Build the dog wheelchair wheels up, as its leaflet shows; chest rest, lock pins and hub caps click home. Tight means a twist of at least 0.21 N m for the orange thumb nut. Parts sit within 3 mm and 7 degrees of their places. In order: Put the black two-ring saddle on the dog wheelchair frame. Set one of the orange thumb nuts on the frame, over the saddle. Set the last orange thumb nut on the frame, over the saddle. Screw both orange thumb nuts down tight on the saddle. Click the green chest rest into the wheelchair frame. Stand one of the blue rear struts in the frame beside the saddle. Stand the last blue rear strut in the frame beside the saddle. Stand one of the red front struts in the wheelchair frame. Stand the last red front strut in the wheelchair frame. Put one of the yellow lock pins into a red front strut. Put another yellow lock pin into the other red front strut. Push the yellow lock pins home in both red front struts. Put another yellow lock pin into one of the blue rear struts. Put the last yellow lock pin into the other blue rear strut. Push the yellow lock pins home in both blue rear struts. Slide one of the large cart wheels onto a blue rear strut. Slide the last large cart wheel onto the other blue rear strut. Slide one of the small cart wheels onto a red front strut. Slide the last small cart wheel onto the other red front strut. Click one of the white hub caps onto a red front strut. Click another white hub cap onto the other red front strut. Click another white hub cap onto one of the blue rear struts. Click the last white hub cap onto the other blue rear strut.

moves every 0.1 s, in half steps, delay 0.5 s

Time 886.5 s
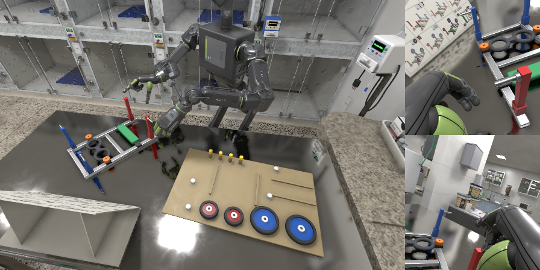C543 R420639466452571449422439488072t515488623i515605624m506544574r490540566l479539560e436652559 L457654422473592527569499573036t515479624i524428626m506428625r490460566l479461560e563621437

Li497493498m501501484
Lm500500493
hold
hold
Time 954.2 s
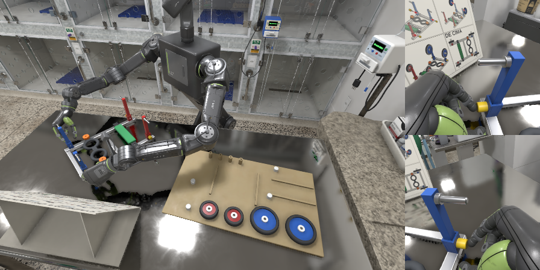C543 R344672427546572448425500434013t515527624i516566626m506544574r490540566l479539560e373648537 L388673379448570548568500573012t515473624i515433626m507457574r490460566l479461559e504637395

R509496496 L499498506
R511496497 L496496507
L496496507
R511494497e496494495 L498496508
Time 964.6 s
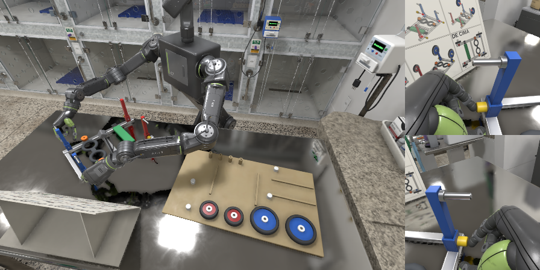C543 R345672423539573445419498441013t515527624i515566626m506544574r490540566l479539560e373649536 L388672377448574542561499579012t515473624i516433625m507457574r490460566l479461559e504636395

hold
R516500490
Li501501500
Ri502500499
L493496514
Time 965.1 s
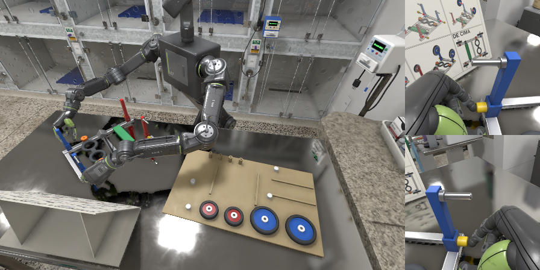C543 R345672423539573444419498441013t515527624i515566626m506544574r490540566l479539560e373649536 L388672377447574541561499580012t515473624i515434625m507457574r490460566l479461559e504636395

hold
hold
R516498490i502499501 L493498514
Le491496500
hold
Ri502498501 Li501502501
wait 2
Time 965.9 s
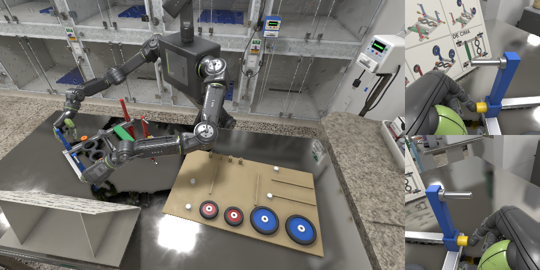C543 R345673423539573445419499441013t515527624i515567625m506544574r490540566l479539560e373649536 L388672377447575541560499580012t515473624i515433625m507457574r490460566l479461559e504636395

R517500488 L490498515
R518500487 L489498517
Ri502498500 L488498519
R521500486 L487498520i502502499
hold
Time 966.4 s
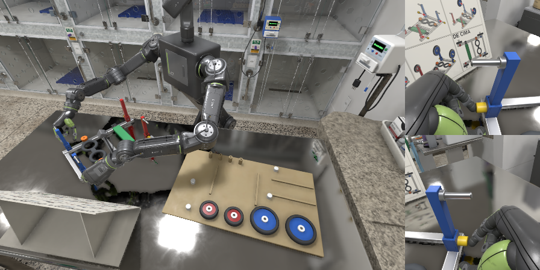C543 R345672423539574444419498441013t515527624i515566626m506544574r490540566l479539560e373649536 L388672377447575541560499580012t515473624i515434626m507457574r490460566l479461559e504635394

R523500485 L486498522
hold
R524500483 L486496522
hold
Ri502498499
hold
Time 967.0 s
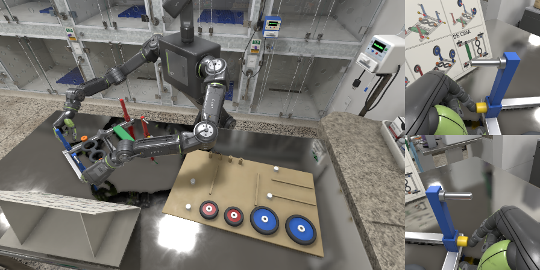C543 R345672423538574444419498442013t515527624i515566626m506544574r490540566l479539560e373649535 L388672377447575540560499580012t515473624i515434625m507457574r490460566l479461559e503635394

hold
R519500489 L491496518
R513500496 L495496513
R505500503i502496500 L502498505501506503500i502503500
R497498505 L508496497
R491498500i502496500 L507496490i501504500
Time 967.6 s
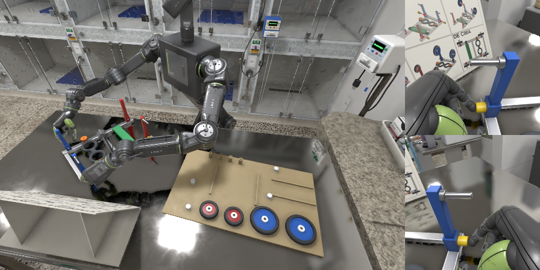C543 R345672423538574444419498442013t515527624i515567625m506544574r490540566l479539560e373649535 L388672377447575540560499580012t515473624i515433625m507457574r490460566l479461559e503635394

R484496492 L502496483
R484498487i499501500 L491496482i499500500
R490498484i498502500 L482498486i499498500
R499498484 L480498499i499497500
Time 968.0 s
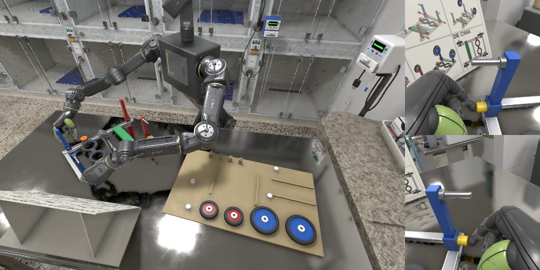C543 R345673423540573445420499440013t515527624i516566625m506544574r490540566l479539560e373649536 L389672376448574542561499579012t515473624i516434625m507457574r490460566l479461559e504635394

R510496485 L486498511
R514496489 L491498513
R513496493 L494496512
R508498497 L495496509
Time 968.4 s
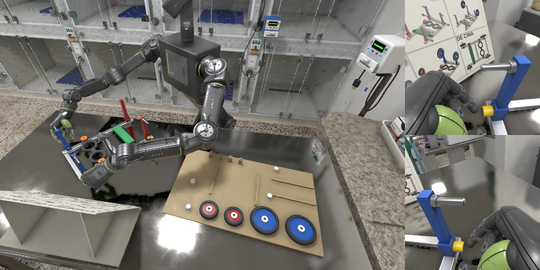C543 R342673421541573445420499440012t515527624i517564625m506544574r490540566l479539560e373648531 L387672373448574542562499578011t515473624i516436625m507457574r490460566l479461559e501635395

hold
hold
hold
Rt500504500i500497500 Lt500495500i500504500
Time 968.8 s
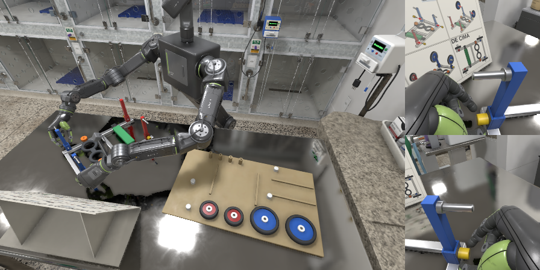C543 R343672418540573445420499440012t515527624i516565625m506544574r490540566l479539560e374648529 L384672375448574542562499578012t515473624i515434625m507457574r490460566l479461559e498635395

hold
Rt500504500i500496500 Li500505500
Rt500504500i500496500 Lt500496500i500505500
Ri500496500 Li500505500
Rt500504500i500498500 Lt501500500i500502500
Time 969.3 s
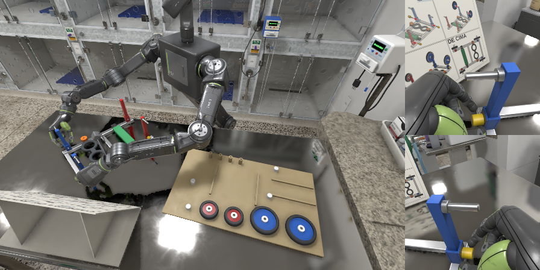C543 R343673417540573445420499440012t515527624i516565625m506544574r490540566l479539560e374648529 L383672375448574542562499578012t515472624i515434625m507457574r490460566l479461559e498635396

Rt500503499i500497499 Lt501494498i501507498m500500499r500500499
Rt501509497i502490497m500500498r500500498l500500498 Lt501487496i502512495m500500497r500500497l500500497
Rt502515495i503484494m500500497r500500497 Lt502482494i503516493
Rt502515495i503484494m500500497l501500497 Li503515494m500500497r500500497l501500497
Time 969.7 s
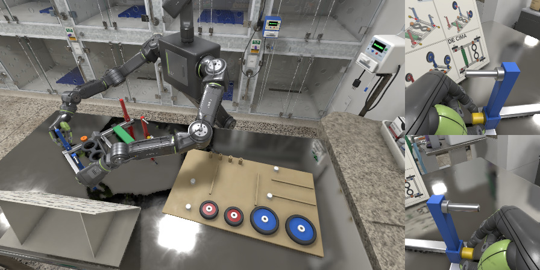C543 R343673417540573445420499440005t515533624i516561626m506544574r490540566l479539560e374648529 L383672375448574542562499579004t515468625i515440626m507457574r490460566l479461559e498635396

Rt501516495i502484494m500500497r500500497 Lm500500497r500500497l501499498
Rm500500497l501500497 Lm500500497l501499498
Rm500500497r499500497 Lm500500497r500500497l500500498
Rt502516494m500500497r499500497l500500498
